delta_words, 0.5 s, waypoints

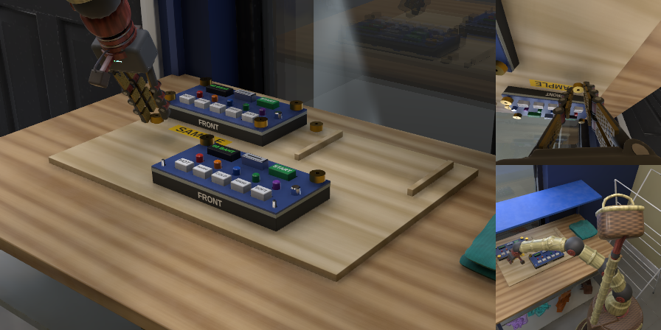R -186 516 1364, 21 87 45, -91 1 42, 22. Base. Camera 589, -1 42 91, 100 3 0

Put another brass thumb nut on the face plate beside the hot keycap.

R right 23 up 15 near 136 ccw 31 tipleft 1 close 6 B500500500
